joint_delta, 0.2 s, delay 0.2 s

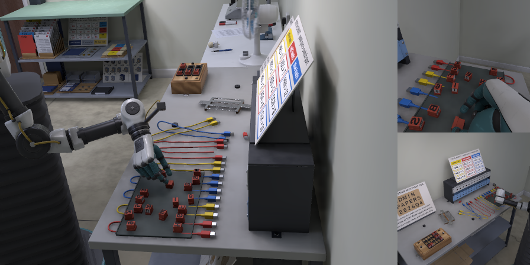R joints 11 18 85 -32 -91 129, 442 -498 884, 45 -31 -84, -54 -84 2, 14, tips 15 27 125, 15 67 126, 6 43 74, -10 40 66, -22 39 59. Torso joints 403. Base. Camera 198 -1474 1570, 30 82 -48, 92 -37 -7

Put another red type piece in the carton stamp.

R495493471493528520501t500500500i500500500m500500500r500500500l500500501 B500500500
